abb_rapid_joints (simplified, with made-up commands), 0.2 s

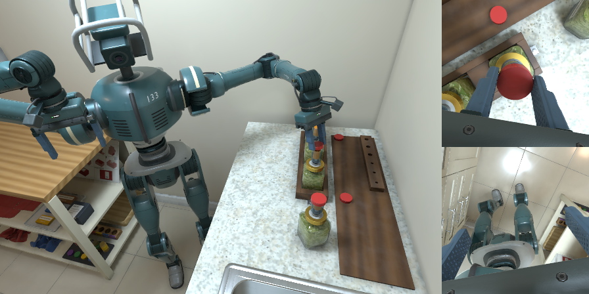R joints 144 41 -102 110 -44 99 -111, 321 -147 396, 0 0 -100, 0 -100 0, 110. L joints 84 102 -74 109 -92 82 21, 363 538 213, 31 8 -95, 25 -97 0, 39. Torso joints 486. Base. Camera 937 92 761, -77 16 -61, 29 95 -11
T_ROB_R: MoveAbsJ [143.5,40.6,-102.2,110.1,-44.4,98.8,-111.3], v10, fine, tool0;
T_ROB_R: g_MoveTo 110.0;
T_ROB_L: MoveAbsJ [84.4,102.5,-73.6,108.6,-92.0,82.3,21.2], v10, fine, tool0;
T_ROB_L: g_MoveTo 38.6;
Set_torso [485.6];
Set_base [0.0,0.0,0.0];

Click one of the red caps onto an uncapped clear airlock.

T_ROB_L: MoveAbsJ [84.1,102.7,-74.1,108.9,-92.3,81.3,21.1], v20, fine, tool0;
T_ROB_L: g_MoveTo 27.6;
Set_base [0.1,-0.1,0.0];
